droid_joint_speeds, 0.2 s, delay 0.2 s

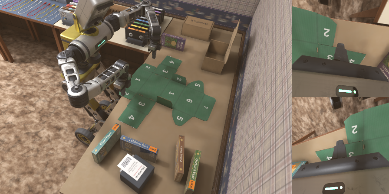R joints 98 44 -97 128 -87 86 -94, 328 -131 67, 0 0 -100, 4 100 0, 0. L joints 100 73 -99 127 -88 88 -127, 342 278 67, 1 0 -100, 4 100 0, 0. Torso joints 296. Base. Camera 790 -851 1009, -26 61 -75, 90 44 4

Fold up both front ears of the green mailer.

[-0.22, -0.09, -0.15, -0.08, -0.28, -0.16, 0.01, 1.00, -0.09, -0.09, -0.29, -0.03, -0.22, -0.29, 0.08, 1.00, 0.007, 0.000, 0.000, 0.00]
